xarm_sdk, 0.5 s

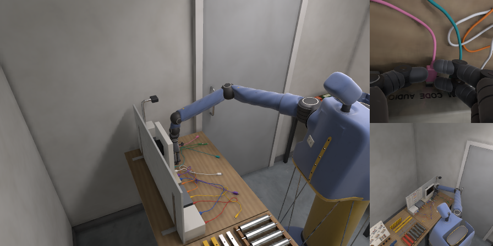R 884 -501 37, 14 25 -96, -34 92 19, 8, tips 0 -17 160, 15 12 160, -15 16 162. Base. Camera 1003 971 1389, -12 -82 -56, -99 17 -3
arm.set_servo_cartesian([883.8, -500.7, 37.2, 168.9, 12.1, -162.2])
arm.set_gripper_position(44)
arm.move_thumb(0.0, -16.6, 159.6)
arm.move_index(15.2, 12.0, 160.3)
arm.move_middle(-15.2, 15.5, 162.4)
base.move(0.0, 0.0, 0.0)

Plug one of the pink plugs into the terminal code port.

arm.set_servo_cartesian([882.7, -499.5, 40.1, 168.7, 15.1, -163.3])
arm.set_gripper_position(0)
arm.move_thumb(0.0, -2.6, 150.6)
arm.move_index(15.2, 0.9, 154.2)
arm.move_middle(-15.2, 0.5, 154.4)
